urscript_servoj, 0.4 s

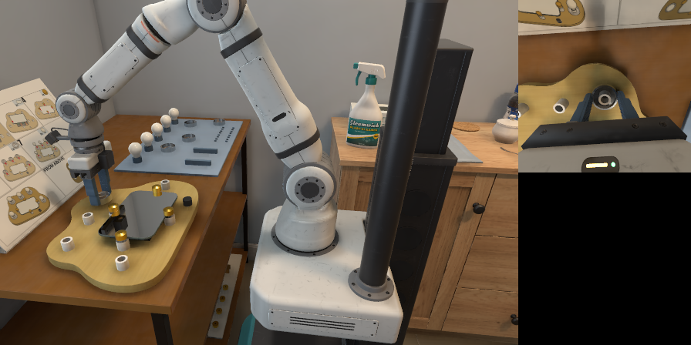R joints -3 23 106 1 52 0, 561 28 821, -1 1 -100, 5 -100 -1, 46. Torso joints 320. Base. Camera 80 702 1261, 12 -88 -46, -99 -13 0
servoj([-0.0510, 0.3931, 1.8470, 0.0135, 0.9057, -0.0063])
rq_move(148)
set_torso([0.320])
set_base([0.000, 0.000, 0.0000])

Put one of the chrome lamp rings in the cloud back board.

servoj([-0.0513, 0.3947, 1.8547, 0.0138, 0.8909, -0.0070])
rq_move(170)
set_base([0.000, 0.000, -0.0001])
